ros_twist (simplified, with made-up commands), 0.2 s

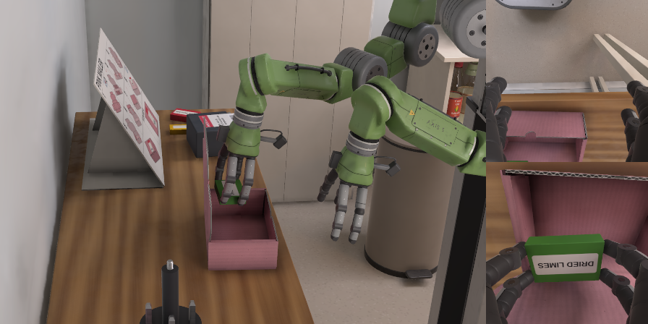R 501 76 102, 20 4 -98, -8 100 2, 76, tips 18 -48 147, 18 44 147, -18 44 147, -18 -46 146. L 294 186 98, 21 0 -98, -1 100 0, 126, tips 18 74 147, 18 -74 147, -18 -74 147, -18 74 147. Base. Camera 612 1482 866, -9 -89 -45, -100 8 3

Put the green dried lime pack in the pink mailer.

right_twist: {linear: {x: 0.043, y: 0.159, z: -0.017}, angular: {x: -0.14, y: 0.07, z: -0.33}}
right_gripper: {position: 0.060}
right_thumb: {thumb_x: 0.000, thumb_y: 0.000, thumb_z: 0.000}
right_index: {index_x: 0.000, index_y: 0.000, index_z: 0.000}
right_middle: {middle_x: 0.000, middle_y: 0.000, middle_z: 0.000}
right_ring: {ring_x: 0.000, ring_y: 0.000, ring_z: 0.000}
left_twist: {linear: {x: 0.002, y: 0.005, z: -0.002}, angular: {x: -0.01, y: 0.00, z: 0.00}}
left_gripper: {position: 0.126}
left_thumb: {thumb_x: 0.000, thumb_y: 0.000, thumb_z: 0.000}
left_index: {index_x: 0.000, index_y: 0.000, index_z: 0.000}
left_middle: {middle_x: 0.000, middle_y: 0.000, middle_z: 0.000}
left_ring: {ring_x: 0.000, ring_y: 0.000, ring_z: 0.000}
cmd_vel: {linear: {x: 0.000, y: 0.000}, angular: {z: 0.00}}
